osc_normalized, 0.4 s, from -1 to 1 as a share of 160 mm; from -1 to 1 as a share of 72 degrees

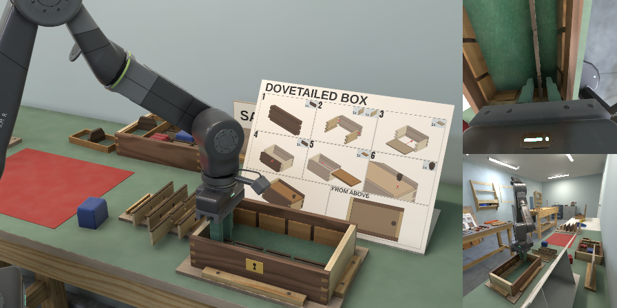R 553 -24 886, 0 0 -100, -71 -70 0, 26. Base. Camera 284 -919 1504, 28 86 -42, 95 -32 -2

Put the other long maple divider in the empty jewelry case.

[-0.015, 0.056, 0.330, 0.006, 0.000, 0.065, 0.53, 0.000, 0.000, 0.000]
